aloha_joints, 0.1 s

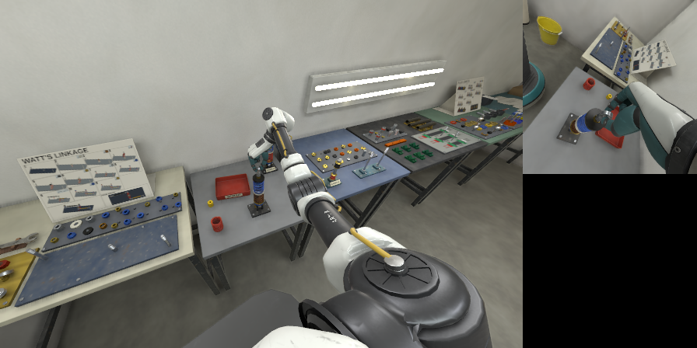R joints 51 25 63 57 -109 -72, 558 -342 301, 0 0 -100, 26 97 0, 2, tips 16 34 124, 17 58 126, 6 45 63, -10 42 56, -22 42 51. Torso joints 438. Base. Head -32 43. Camera 64 -48 807, 62 -39 -68, -53 -85 0
[0.894, 0.444, 1.101, 0.996, -1.906, -1.254, 0.02, 0.016, 0.034, 0.124, 0.017, 0.058, 0.126, 0.006, 0.045, 0.063, -0.010, 0.042, 0.056, -0.022, 0.042, 0.051, 0.438, 0.000, 0.000, 0.000, -0.560, 0.749]

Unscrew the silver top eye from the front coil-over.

[0.718, 0.488, 1.385, 0.974, -1.726, -0.833, 0.22, 0.016, 0.023, 0.124, 0.015, 0.073, 0.125, 0.006, 0.045, 0.067, -0.010, 0.042, 0.059, -0.022, 0.040, 0.054, 0.438, 0.000, 0.000, 0.000, -0.558, 0.749]
